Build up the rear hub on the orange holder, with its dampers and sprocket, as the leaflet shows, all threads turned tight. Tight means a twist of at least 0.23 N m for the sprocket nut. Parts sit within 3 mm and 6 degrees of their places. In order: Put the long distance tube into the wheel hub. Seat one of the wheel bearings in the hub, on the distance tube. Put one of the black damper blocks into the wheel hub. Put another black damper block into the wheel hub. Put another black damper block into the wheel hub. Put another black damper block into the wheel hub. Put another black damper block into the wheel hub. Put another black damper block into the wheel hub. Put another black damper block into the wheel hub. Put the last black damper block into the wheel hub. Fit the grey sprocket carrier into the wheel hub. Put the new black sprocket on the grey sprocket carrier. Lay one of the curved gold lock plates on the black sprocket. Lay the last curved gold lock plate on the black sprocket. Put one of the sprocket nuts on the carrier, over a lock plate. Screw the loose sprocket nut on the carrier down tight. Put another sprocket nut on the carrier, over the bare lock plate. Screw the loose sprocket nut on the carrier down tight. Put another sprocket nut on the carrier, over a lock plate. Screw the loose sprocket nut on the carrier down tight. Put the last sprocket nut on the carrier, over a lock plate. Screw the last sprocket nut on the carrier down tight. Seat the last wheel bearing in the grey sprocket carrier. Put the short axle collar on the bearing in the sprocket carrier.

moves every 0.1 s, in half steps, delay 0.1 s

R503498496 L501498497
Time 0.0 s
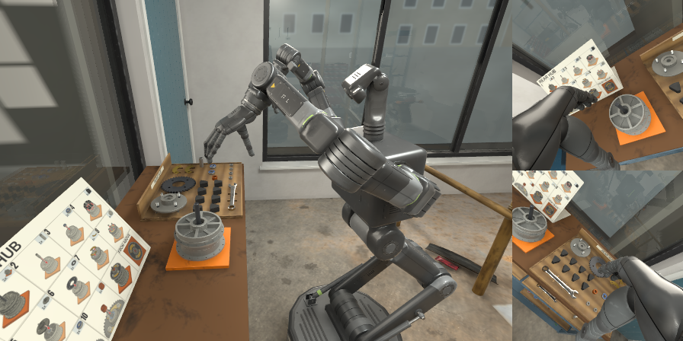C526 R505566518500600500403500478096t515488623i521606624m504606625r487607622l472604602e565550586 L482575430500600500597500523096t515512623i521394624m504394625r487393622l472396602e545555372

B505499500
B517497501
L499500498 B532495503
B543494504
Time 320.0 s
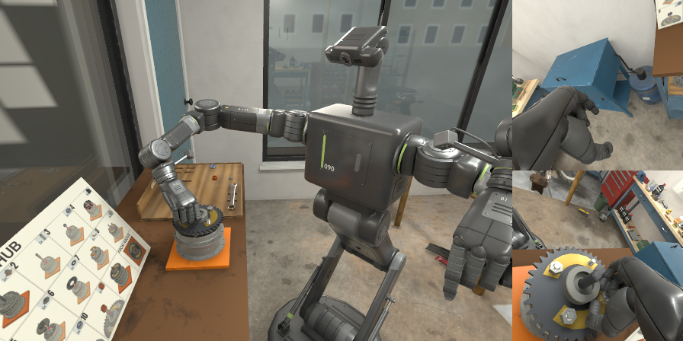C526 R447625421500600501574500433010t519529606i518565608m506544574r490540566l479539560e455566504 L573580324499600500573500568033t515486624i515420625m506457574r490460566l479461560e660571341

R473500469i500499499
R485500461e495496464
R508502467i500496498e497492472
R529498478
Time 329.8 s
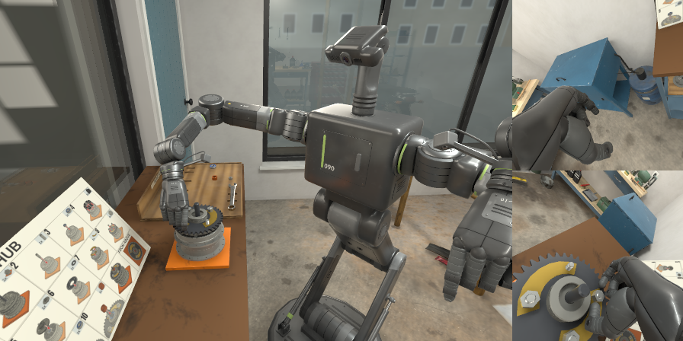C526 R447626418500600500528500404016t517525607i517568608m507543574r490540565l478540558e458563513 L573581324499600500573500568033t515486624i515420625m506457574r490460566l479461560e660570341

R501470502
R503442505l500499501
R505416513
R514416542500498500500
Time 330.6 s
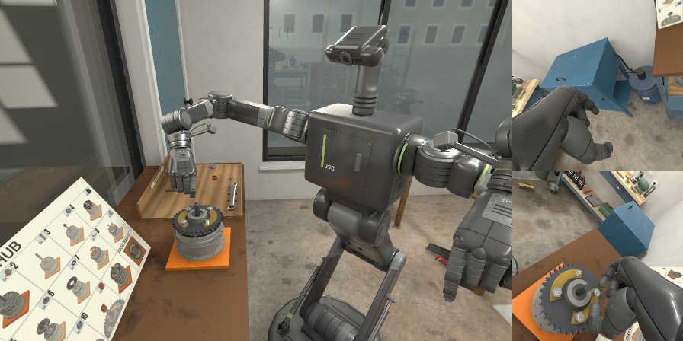C526 R453606437499600500533500406016t517525607i517568608m507543574r490540566l478539560e466563532 L573581324499600500573500568033t515486624i515420625m506457574r490460566l479461560e660570341

R535514623501476497500
R525524622502474499500
R520534620502474499500
R515542620502474499500
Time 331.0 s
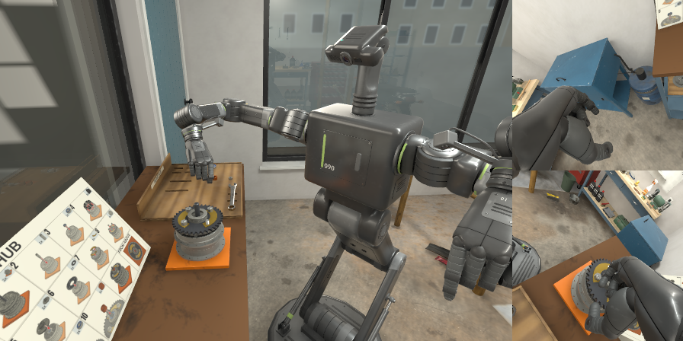C526 R459611461499600499549500413016t517525607i517568608m507543574r490540566l478539560e479573548 L573581324499600500573500568033t515486624i515420625m506457574r490460566l479461560e660570341

R515542618502474499500
R513544619502474499500e571546547
R513544619502474499500e569544539
R513544619502474499500
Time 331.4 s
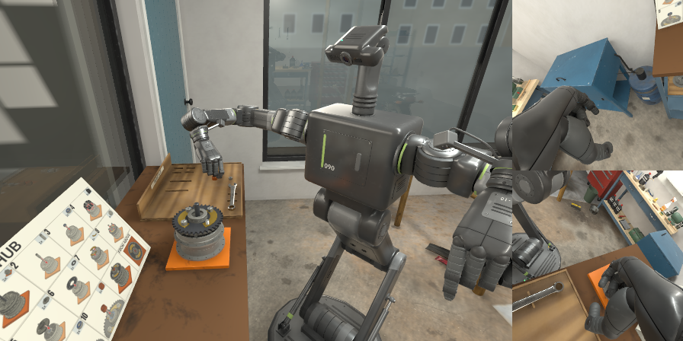C526 R462619485499600499563499423016t517525607i517568608m507543574r490540566l478539560e493583558 L573581324499600500573500568033t515486624i515420625m506457574r490460566l479461560e660570341

R512544617502474499500
R513544619502474499500
R513544619502476499500e555492524
R511544620504476500500e546456524
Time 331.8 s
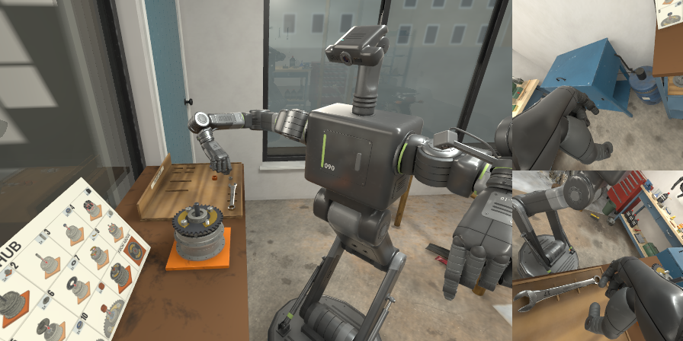C526 R465628509500600499575499434016t517525607i517568608m507543574r490540566l478539560e506586564 L573580325499600500573500568033t515486624i515420625m506457574r490460566l479461560e660570341

R511544620504474500500e539430523
R512542622503474501500e532428515
R513542619502476499500e523440511 Le500502500
R512548608502482499500e513458504
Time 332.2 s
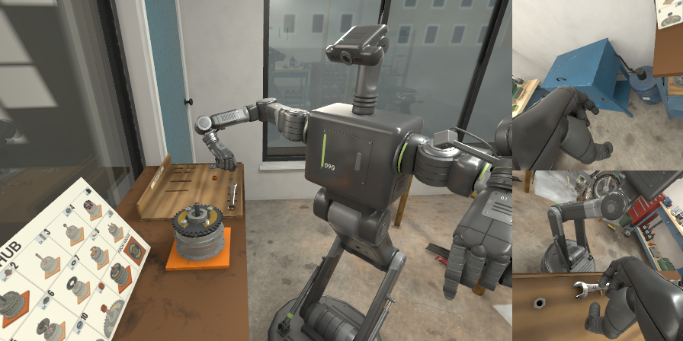C526 R467637533500600499585500448016t517525607i517568608m507543574r490540566l478539560e513573568 L573581325499600500573500568033t515486624i515420625m506457574r490460566l479461560e659571341

R509550589503486501500e508476503
R505550558
R502540526
R499522503
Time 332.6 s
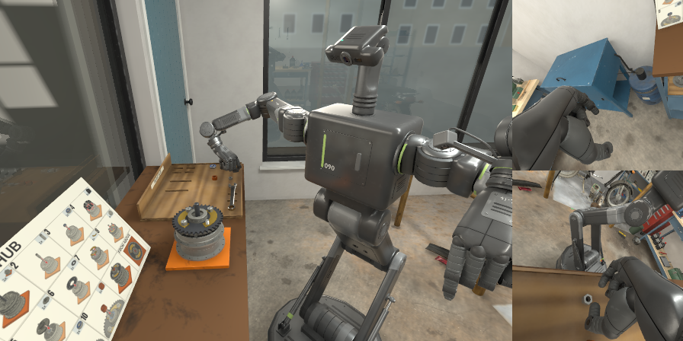C526 R468646546500600500588500453016t517525607i517568608m507543574r490540566l478539560e513571568 L573580325499600500573500568033t515486624i515420625m506457574r490460566l479461560e660571341

R499508498500500500500
hold
hold
R499504494500498500500
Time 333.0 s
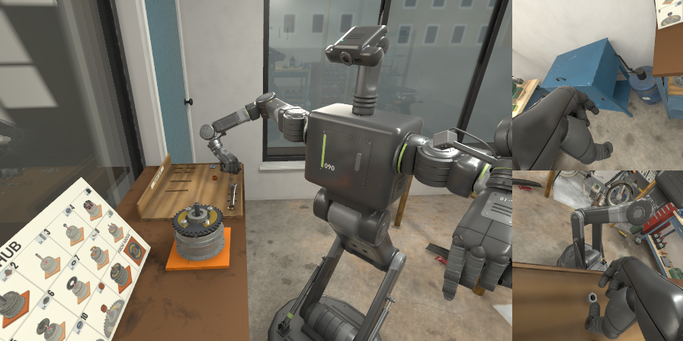C526 R468648546500600500588500453016t517525607i517568608m507543574r490540566l478539560e513571568 L573580324499600500573500568033t515486624i515420625m506457574r490460566l479461560e660571341

R500510491
R500522491502496499500
R501530493
R500528496
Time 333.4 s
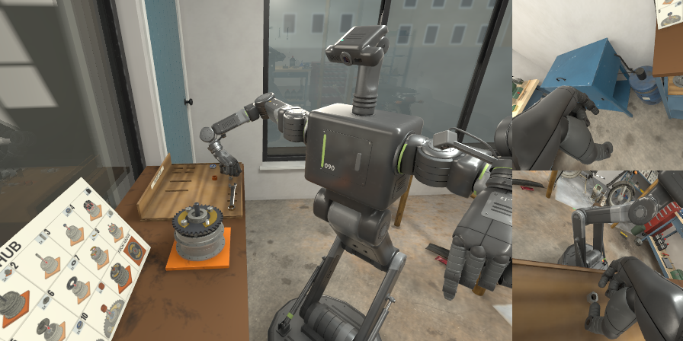C526 R469652545500600501589500455016t517525607i517568608m507543574r490540566l478539560e511571567 L573580324499600500573500568033t515486624i515420625m506457574r490460566l479461560e660571341

R499518498
R499508498
hold
hold
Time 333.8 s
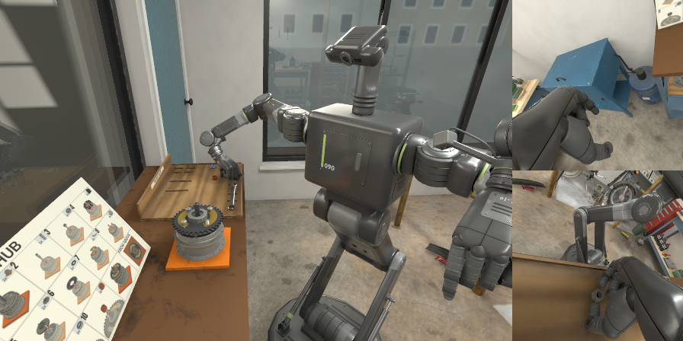C526 R469655545500600500589500455016t517525607i517568608m507543574r490540566l478539560e510572567 L573580324499600500573500568033t515486624i515420625m506457574r490460566l479461560e660571341

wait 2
Rt500503500i500497500
Rt501505500i501495500
Ri501495500
Rt500503500i500495500
Ri500495500
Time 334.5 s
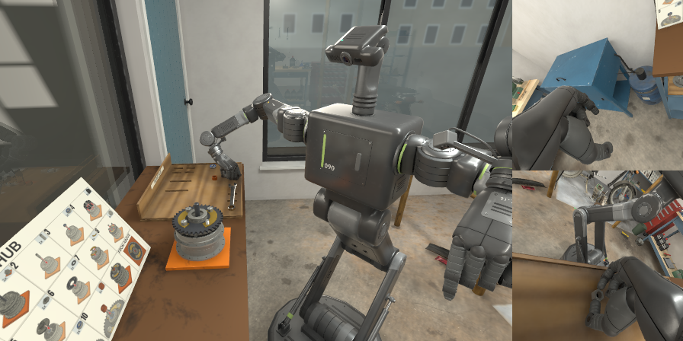C526 R469655545500600500589500455008t518530607i518563608m507543574r490540566l478539560e510572567 L573580325499600500573500568033t515486624i515420625m506457574r490460566l479461560e660571341

Rt500502500i501495500
Ri500499500
Rt500500499i500498499m500500499r500500499
Rt500503497i500496497m500500497r500500497l501501498
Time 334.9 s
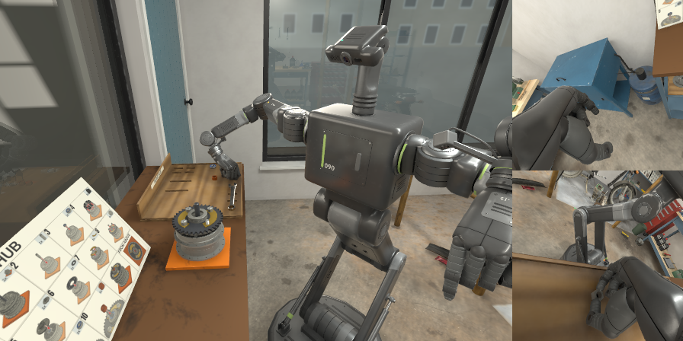C526 R469654545500600500589500455006t517531607i518560608m507543574r490540566l478539560e510572567 L573580324499600500573500568033t515486624i515420625m506457574r490460566l479461560e660571341

Rt500505497i501494496
Ri501495497m500500497r500500497l501501497
Rt500505498i501493497m500500497r500500497
R499496498m500500497r500500497l500500498
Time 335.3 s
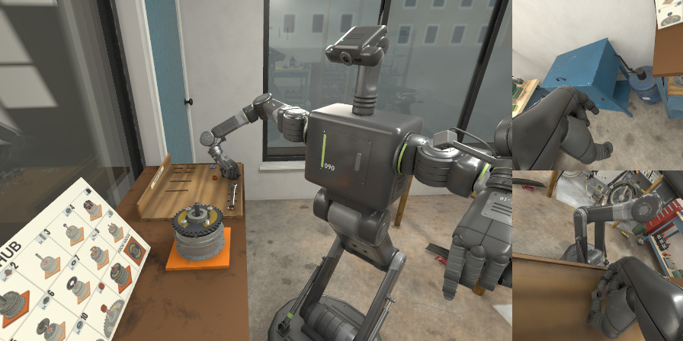C526 R469655545500600500589500455005t517532606i518560608m507543570r490540562l479540556e510572567 L573580325499600500573500568033t515486624i515420625m506457574r490460566l479461560e660571341

R499484498m500500497r500500497l500500498
R500466496t501505498m500500497r500500497l500500498
R498438479500498500500
R495420454500492500500m500500497r500501497l500501498
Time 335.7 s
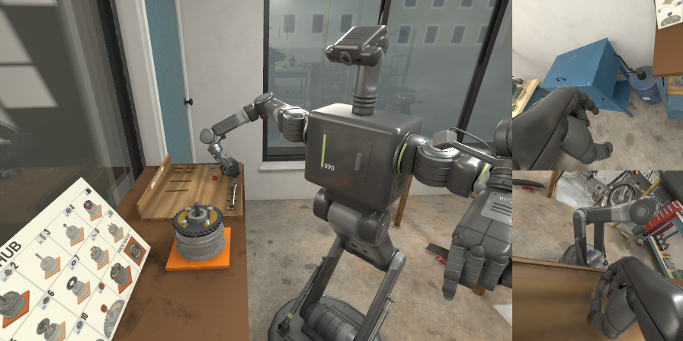C526 R469648544500600500589500455005t518532606i518560608m507543566r490540559l479540554e512570567 L573580325499600500573500568033t515486624i515420625m506457574r490460566l479461560e660571341

R491424420499480498500
R485438391499470498500e454504485
R484452374500460500500m500501498r500501499l500501498e431510474
R483456372500456500500e418508465
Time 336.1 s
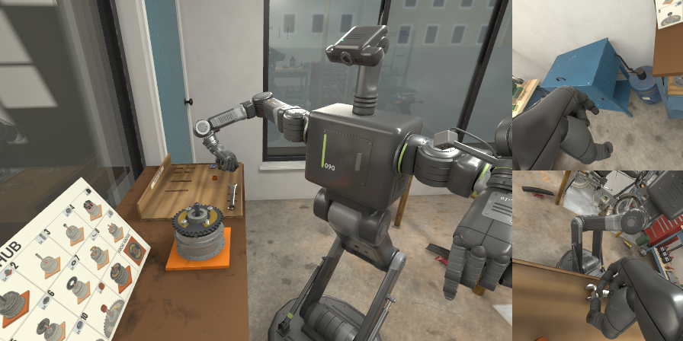C526 R466635525500600500596500473005t518532606i518560608m507544564r490541557l478541552e504570565 L573581324499600500573500568033t515486624i515420625m506457574r490460566l479461560e659571341

R485458373499454498500e408510455
R485456373499454498500m500501500r499501499
R486458375500452500500
R485456373500452500500
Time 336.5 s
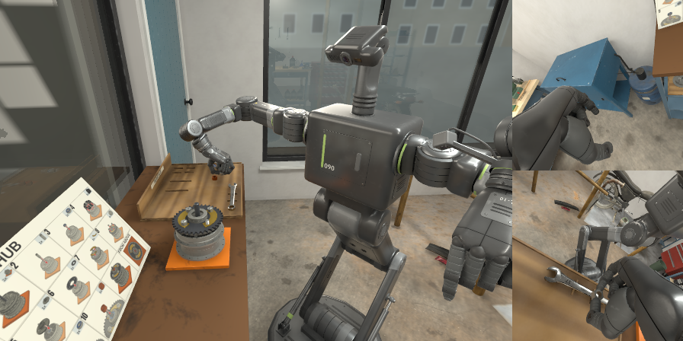C526 R464627500500600500600500505006t518532606i518560608m507545563r490542556l478542551e485572553 L573581324499600500573500568033t515486624i515420625m506457574r490460566l479461560e660571341

R485458371500452500500
R483458372500454500500
R484458374500454500500
R486458375499454498500e425476372
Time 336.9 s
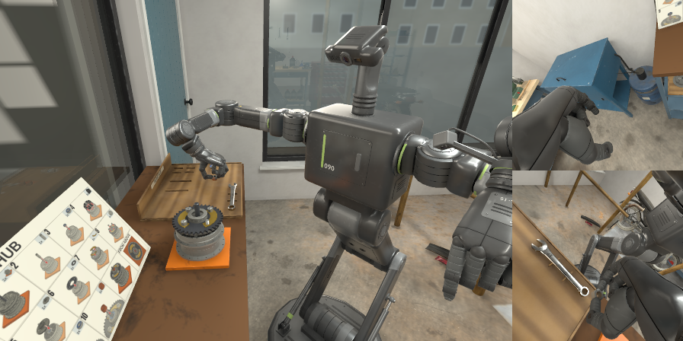C526 R461618474500600501593500538006t518532606i518560608m507545563r490542556l478542551e465571531 L573581324499600500573500568033t515486624i515420625m506457574r490460566l479461560e660571341

R488460374499452498500e438456363
R490462373498452501500e454440360 Le504496503
R502472369498452501500e468444352
R510482369498454501500e484446352
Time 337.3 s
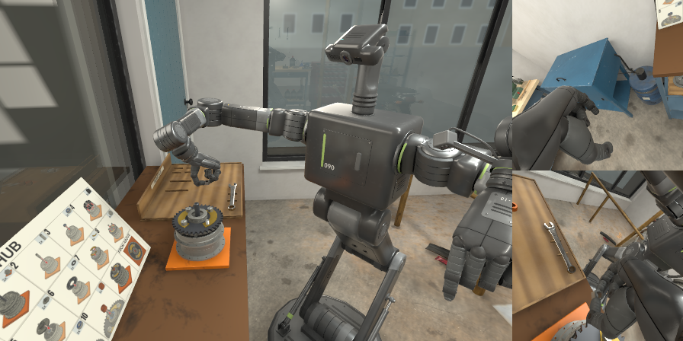C526 R459611448501600500575499566006t518532606i518560608m507545563r490542556l478542551e455561503 L573581324499600500573500568033t515486624i515420625m506457574r490460566l479461560e660570341

R521492368500458500500e500446352
R524500374498466501500e513448357
R522526397498478501500e516478385
R517548427498490501500e511510416
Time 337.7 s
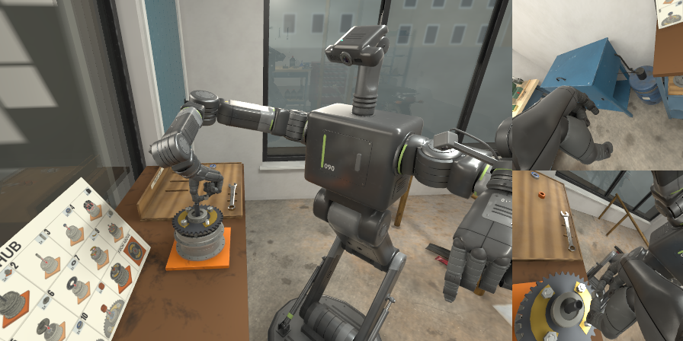C526 R464612423500600501557499582006t518532606i518560608m507545563r490542556l478542551e457553475 L573581324499600500573500568033t515486624i515420625m506457574r490460566l479461560e660571341

R508556462
R501544488
R499524503
R500508504
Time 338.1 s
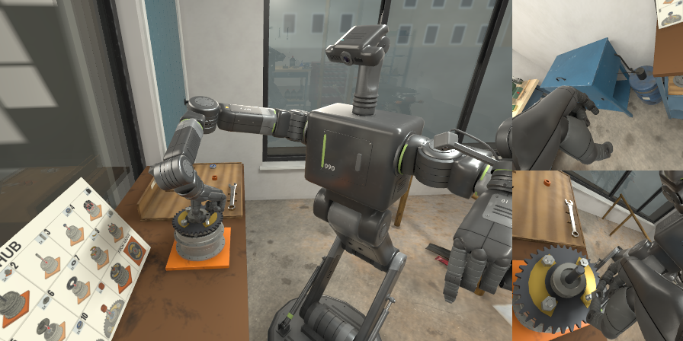C526 R465621418500600501556499583006t518532606i518560608m507545563r490542556l478542551e457557469 L572581324499600500573500568033t515486624i515420625m506457574r490460566l479461560e660570341

hold
Rt499505497r500501500
hold
hold
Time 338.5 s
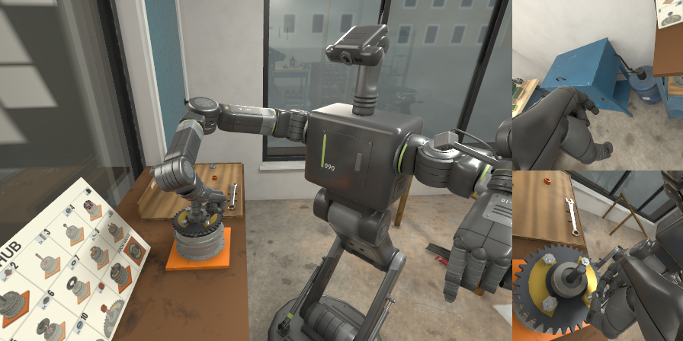C526 R465621418500600500556500583006t518532606i518560608m507545563r490543556l478542551e457557469 L573581324499600501573500568033t515486624i515420625m506457574r490460566l479461560e660570341

hold
R498498505
hold
hold
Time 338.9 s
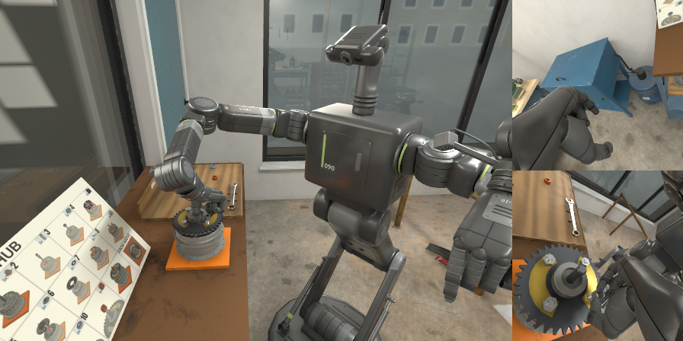C526 R465621418500600500556500583006t518532606i518560608m507545563r490543556l478542551e457557469 L573581324499600500573500568033t515486624i515420625m506457574r490460566l479461560e660570341

R500500504500498500500
hold
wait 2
R498500501
R498504501
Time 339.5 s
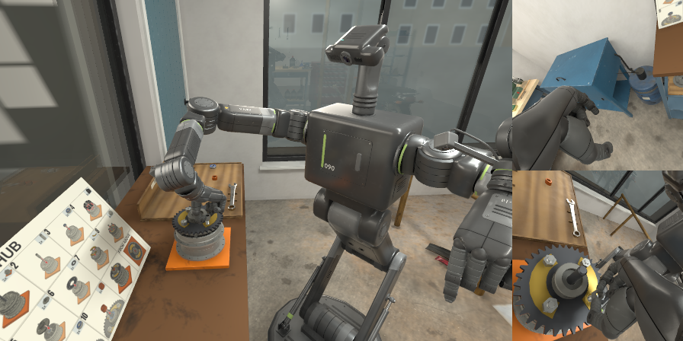C526 R465621419500600500556500583006t518532606i518560608m507545563r490543556l478542551e457557469 L573581324499600500573500568033t515486624i515420625m506457574r490460566l479461560e660570341

R498508501
R499510503
R499508503
R499508503
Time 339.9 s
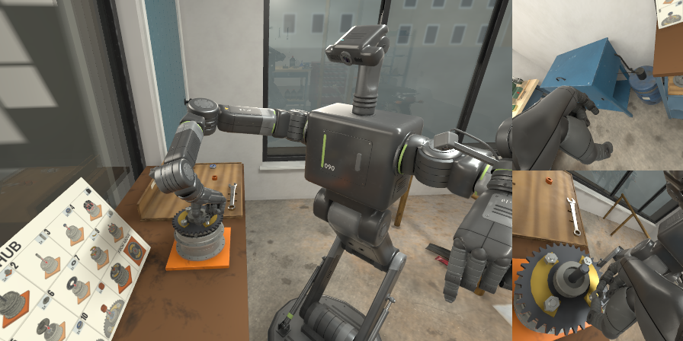C526 R465623418500600500556500583006t518532606i518560608m507545563r490543556l478542551e457558469 L573581324499600500573500568033t515486624i515420625m506457574r490460566l479461560e660570341

R499506503
R499504503
R499504503t500504498i502492496
hold
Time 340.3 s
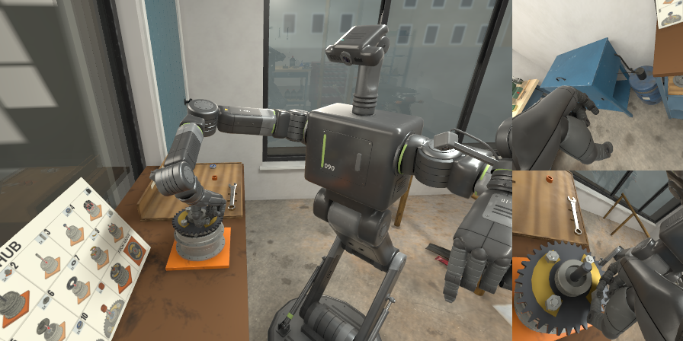C526 R464624418500600500556499583006t517532606i518560608m507545563r490543556l478542551e457559469 L573581324499600500573500568033t515486624i515420625m506457574r490460566l479461560e660570341

R499498503
hold
hold
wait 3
R499498503498520501500
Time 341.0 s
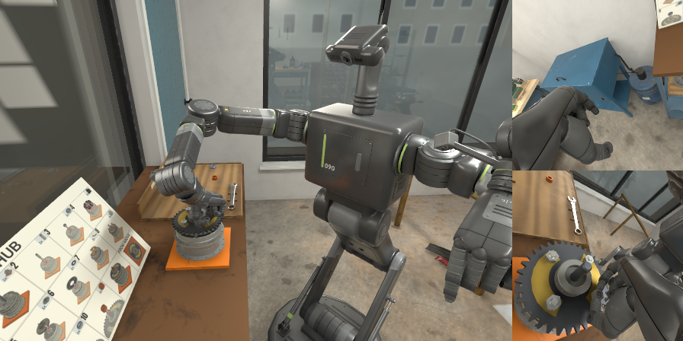C526 R465624418500600500556500583006t518532606i519560608m507545563r490543556l478542551e457559469 L573581324499600500573500568033t515486624i515420625m506457574r490460566l479461560e660570341

R499498503498542501500
R499498503500554500500
R499498503500556500500e492504529
R499498503500556500500
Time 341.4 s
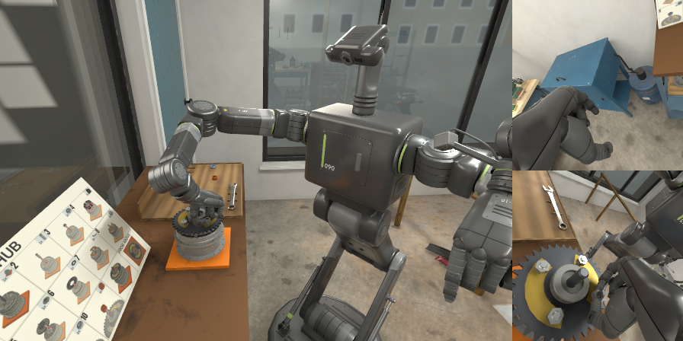C526 R464624418500600501579500561006t517532607i519560608m507545563r490543556l478542551e456561473 L573581324499600501573500568033t515486624i515420625m506457574r490460566l479461560e660570341

R497498504498552501500
R499498503497532499500
R499498503499514498500
hold
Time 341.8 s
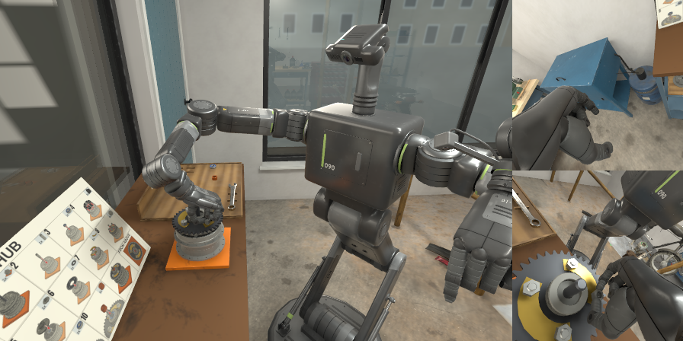C526 R464624418500600500592500540006t517532607i519560608m507545563r490543556l478542551e455561478 L573581324499600500573500568033t515486624i515420625m506457574r490460566l479461560e660570341

R500498504500500500500
hold
hold
Rt501502499i500496498
R499500503t501500500i500499500
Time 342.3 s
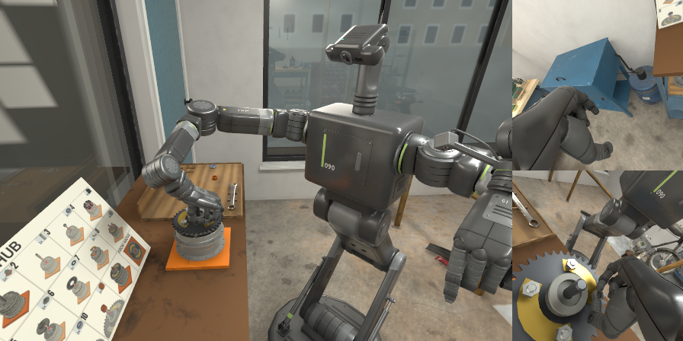C526 R464624418500600500592500540006t517532607i519560608m507545563r490543556l478542551e455561478 L573581324499600501573500568033t515486624i515420625m506457574r490460566l479461560e660570341

Rt500499500i500501500e500494500
Rt500498500i500502500
Rt500497500i500503500
Rt500497500
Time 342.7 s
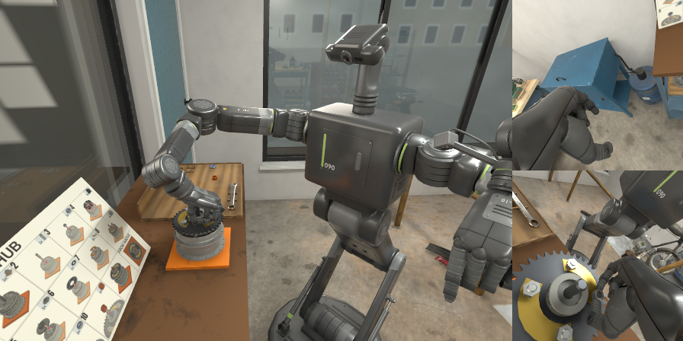C526 R464624418500600500592500540009t517530607i519562609m507545563r490543556l478542551e455561478 L573581324499600500573500568033t515486624i515420625m506457574r490460566l479461560e660570341

Rt500497500i500503500m500500501
Rt500499500m500499505r500500503l500499501
Ri499502499m500498507r500497506l501498505
Rm500499507r500499504l500498504
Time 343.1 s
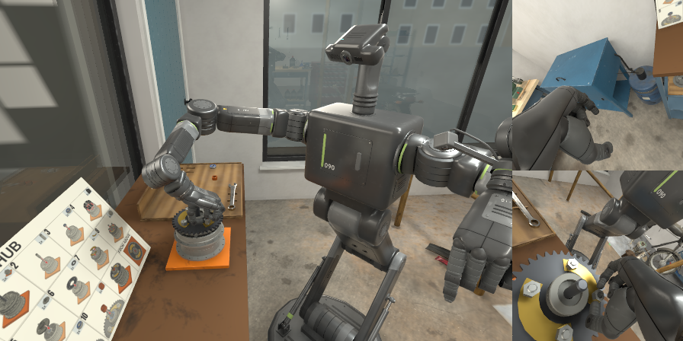C526 R464624418500600500592500540012t517528607i518565608m507544568r490542559l478541552e455561478 L573581324499600500573500568033t515486624i515420625m506457574r490460566l479461560e660570341

R508500498500492500500m500500506r500498506l501499506
R523500488500476500500t500501500r500499505
R529498495498464501500r500499503l501499504
R523498515498458501500t500501499r500500502l500500502
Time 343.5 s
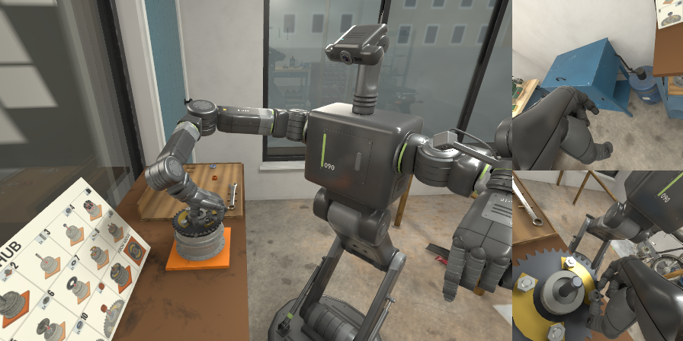C526 R468625417500600500585500552013t517528607i518566608m507544573r490540565l479539559e455561474 L573581324499600500573500568033t515486624i515420625m506457574r490460566l479461560e660570341

R505498533498458501500l500500501e501490506
R486498538500458500500e500490509
R469500531502468499500t504502499e501494502
R460500518503484501500t507503498
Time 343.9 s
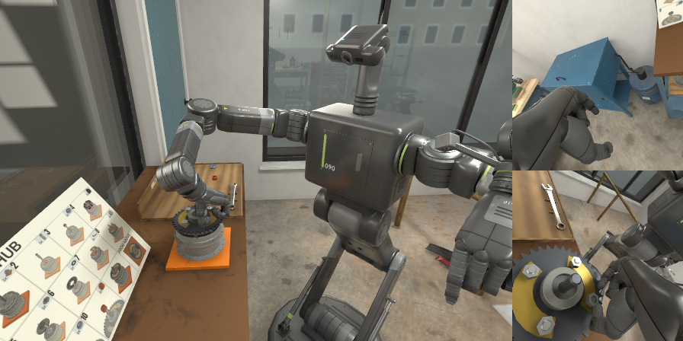C526 R467624420500600499568501574014t510526608i518566608m507544574r490540566l478539560e456559474 L573581323499600501573500568033t515486624i515420625m506457574r490460566l479461560e660570341

R461502502t510504497
R474498479t506504497
R496498466t501501500
R517498462t498499501
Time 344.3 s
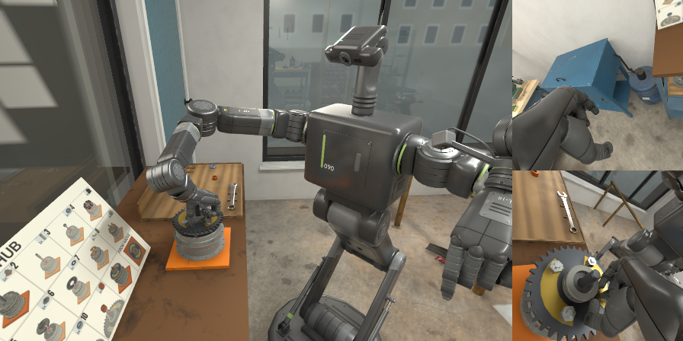C526 R461625419500600500567500575011t520530605i518567608m507544574r490540566l478539560e456560470 L572580324499600500573500568033t515486624i515420625m506457574r490460566l479461560e659571341

R532498475i500499500
R540498491i499496499
R533500512i500495499e498492514
R521500532i500498499e495490530
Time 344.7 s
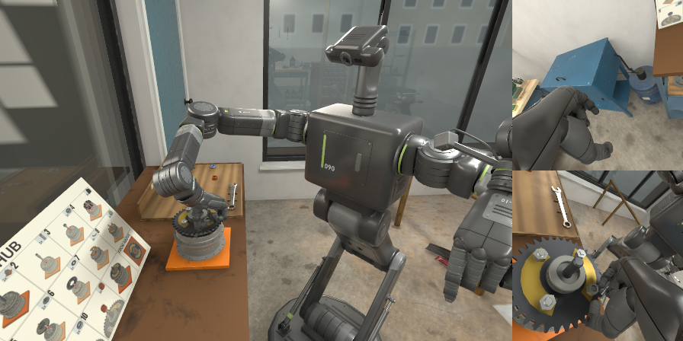C526 R468625416499600500566501575011t518528606i517565608m507544574r490540566l478539560e457560469 L573581324499600501573500568033t515486624i515420625m506457574r490460566l479461560e660571341

R502498539i500500499m499500501
R484498539i500501500
R470500529
R457502517t507501499
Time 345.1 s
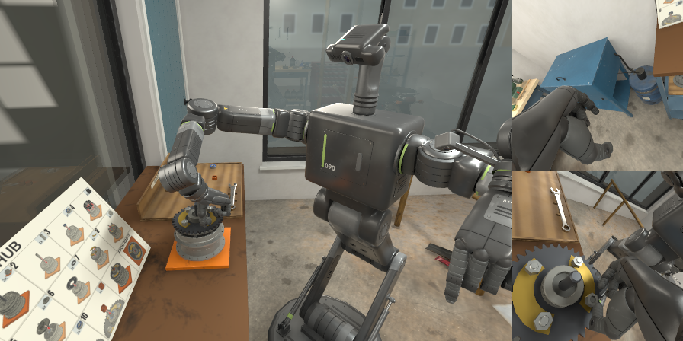C526 R467624420500600499566501575012t509528607i518565607m506544574r490540566l478539560e456559474 L573581323499600501573500568033t515486624i515420625m506457574r490460566l479461560e660570341

R456502502t510501499
R471502483t509503498
R495498467t502501499
R518498464t499500500e507496465
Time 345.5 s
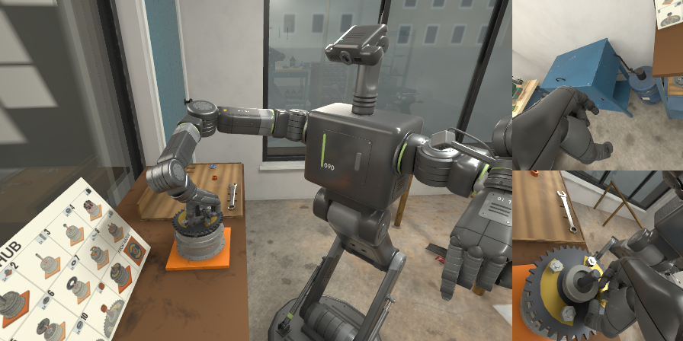C526 R461625419500600500567500574011t520529606i518566608m506544574r490540566l478539560e456561470 L572580325499600500573500568033t515486624i515420625m506457574r490460566l479461560e660570341

R532498475
R545498486t498499501
R536498509t499500500i500496499
R522498531
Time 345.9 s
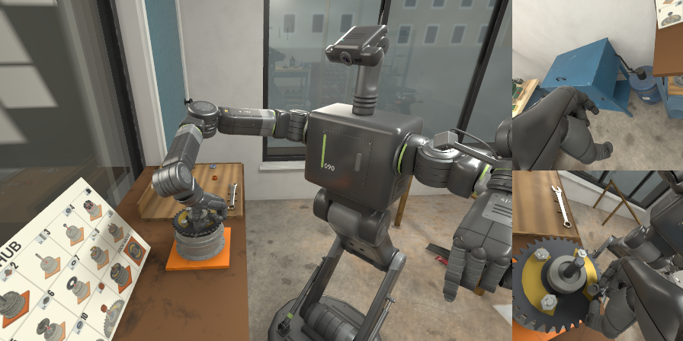C526 R468625416499600500566501575012t518528606i518566608m506544574r490540566l478539560e457560469 L573581324499600501573500568033t515486624i515420625m506457574r490460566l479461560e660571341

R501498542i500499500
R482498540
R469500527e497496521
R456502515t507501499e500496504
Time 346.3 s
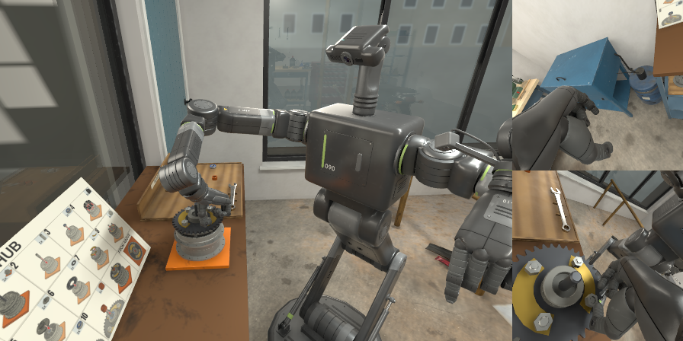C526 R467625420500600499566501575012t508528607i518565608m506544574r490540566l478539560e456560474 L573581323499600501573500568033t515486624i515420625m506457574r490460566l479461560e660571341

R455502500
R470502484t510502498
R495498469t502501500
R518498464t499500500
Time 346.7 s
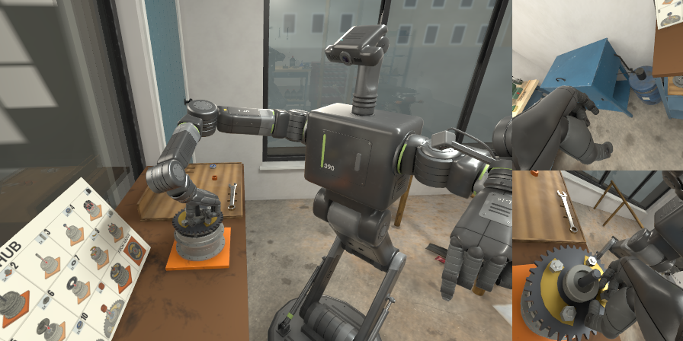C526 R461625419500600500567500574011t520529606i518566608m506544574r490540566l478539560e456560470 L572580325499600500573500568033t515486624i515420625m506457574r490460566l479461560e659571341

R532498475
R542498490
R534498510
R522498531e496494531
